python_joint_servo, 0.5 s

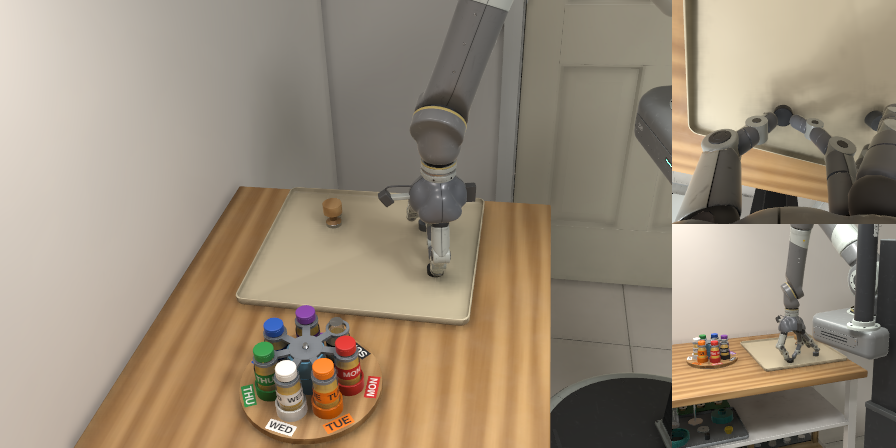R joints -3 41 -6 121 10 20 69, 511 -13 37, 3 1 -100, 0 -100 -1, 16, tips 0 -21 176, 30 125 157, 0 18 178, -30 123 158. Torso joints 881. Camera 649 1055 864, 3 -82 -57, -100 2 -8
arm.servo_j([-0.052, 0.712, -0.100, 2.115, 0.182, 0.343, 1.201])
arm.gripper.move(0.016)
arm.move_thumb(0.000, -0.021, 0.176)
arm.move_index(0.030, 0.125, 0.157)
arm.move_middle(0.000, 0.018, 0.178)
arm.move_ring(-0.030, 0.123, 0.158)
torso.move(0.881)

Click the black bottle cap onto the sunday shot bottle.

arm.servo_j([-0.052, 0.713, -0.100, 2.115, 0.183, 0.343, 1.200])
arm.gripper.move(0.007)
arm.move_thumb(0.000, -0.011, 0.176)
arm.move_index(0.030, 0.124, 0.157)
arm.move_ring(-0.030, 0.125, 0.157)
